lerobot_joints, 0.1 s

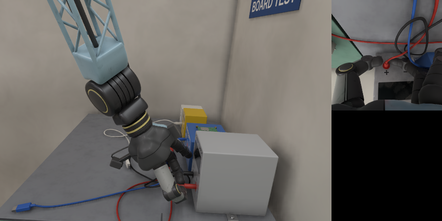R joints 50 67 29 104 -146 29 43, 747 -354 38, 51 -27 -82, 54 84 7, 16, tips 0 -21 158, 30 120 161, 0 19 160, -30 118 163. Torso joints 681. Camera 413 -744 378, 55 79 -29, 83 -55 7
{"j1.pos": 50.2, "j2.pos": 66.9, "j3.pos": 28.6, "j4.pos": 104.4, "j5.pos": -146.5, "j6.pos": 28.6, "j7.pos": 42.8, "grip.pos": 11, "thumb_x.pos": 0.0, "thumb_y.pos": -21.1, "thumb_z.pos": 157.9, "index_x.pos": 30.3, "index_y.pos": 120.4, "index_z.pos": 160.6, "middle_x.pos": 0.0, "middle_y.pos": 18.6, "middle_z.pos": 159.9, "ring_x.pos": -30.3, "ring_y.pos": 117.7, "ring_z.pos": 162.7, "t1.pos": 681.1}

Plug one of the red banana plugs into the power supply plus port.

{"j1.pos": 50.1, "j2.pos": 66.3, "j3.pos": 28.7, "j4.pos": 104.8, "j5.pos": -146.0, "j6.pos": 28.5, "j7.pos": 42.8, "grip.pos": 13, "thumb_x.pos": 0.0, "thumb_y.pos": -22.8, "thumb_z.pos": 158.3, "index_x.pos": 30.3, "index_y.pos": 124.4, "index_z.pos": 157.3, "middle_x.pos": 0.0, "middle_y.pos": 20.6, "middle_z.pos": 160.2, "ring_x.pos": -30.3, "ring_y.pos": 125.0, "ring_z.pos": 156.7, "t1.pos": 681.1}
